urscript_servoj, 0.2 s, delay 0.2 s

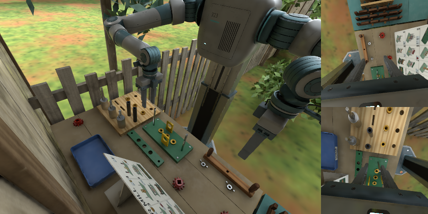R joints 73 33 -92 122 -108 88 -1, 470 -109 172, 0 0 -100, -100 0 0, 47. L joints 87 72 -88 129 89 -89 -33, 448 368 295, 0 -1 -100, 100 0 0, 70. Torso joints 875. Base. Camera 869 351 683, -55 -51 -66, -73 68 9
servoj([1.2723, 0.5777, -1.6057, 2.1235, -1.8911, 1.5327, -0.0183]) # right
rq_move(161) # right
servoj([1.5145, 1.2491, -1.5383, 2.2560, 1.5454, -1.5611, -0.5681]) # left
rq_move(115) # left
set_torso([0.875])
set_base([0.000, 0.000, 0.0000])

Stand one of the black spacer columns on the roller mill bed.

servoj([1.2625, 0.7107, -1.6097, 2.0255, -1.8907, 1.4591, -0.2280]) # right
servoj([1.5143, 1.2497, -1.5384, 2.2545, 1.5454, -1.5611, -0.5698]) # left
set_base([0.000, 0.000, 0.0003])
